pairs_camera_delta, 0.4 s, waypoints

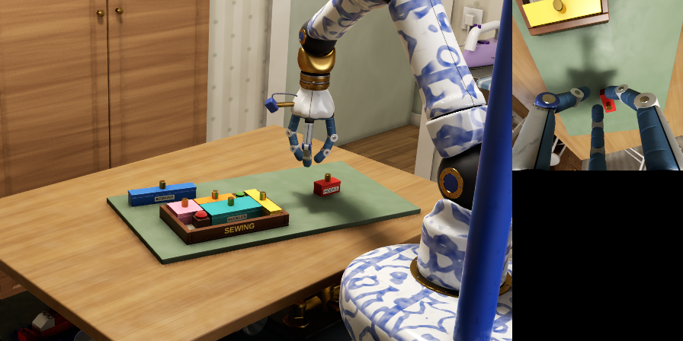R 109 -29 1758, -5 93 35, 19 -34 92, 24, tips 0 -20 147, 17 10 147, -17 10 147. Base. Camera 720, 4 -93 -37

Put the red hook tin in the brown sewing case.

position x=+43 y=+6 z=+45 rotation rx=+1.2 ry=-15.3 rz=-5.7 grip=-1 index index_x=+0 index_y=+0 index_z=+0 middle middle_x=+0 middle_y=+0 middle_z=+0 | base forward=+0 left=+1 turn_left=+0.0
